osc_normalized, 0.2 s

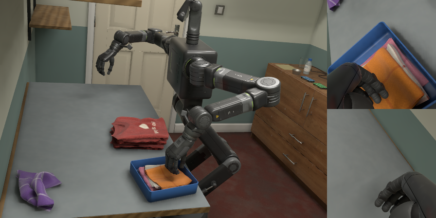R 391 -289 139, 1 0 -100, 86 50 1, 20, tips 15 29 124, 21 64 125, 4 64 125, -13 65 121, -27 66 109. L 183 547 56, -25 -5 -97, -95 -17 26, 19, tips 15 -30 125, 21 -63 126, 4 -63 125, -12 -63 121, -28 -64 109. Base. Camera 593 1613 784, -26 -88 -40, -96 23 13

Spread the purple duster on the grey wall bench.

[0.000, 0.000, 0.000, 0.000, 0.000, 0.000, 0.58, 0.000, 0.000, 0.000, 0.000, 0.000, 0.000, 0.000, 0.000, 0.000, 0.000, 0.000, 0.000, 0.000, 0.000, 0.000, -0.022, -0.002, 0.013, 0.002, -0.008, 0.000, 0.48, 0.003, 0.010, -0.002, 0.000, -0.018, -0.003, 0.000, -0.015, -0.001, 0.000, -0.021, 0.000, 0.001, -0.017, 0.000, 0.000, 0.000, 0.000]
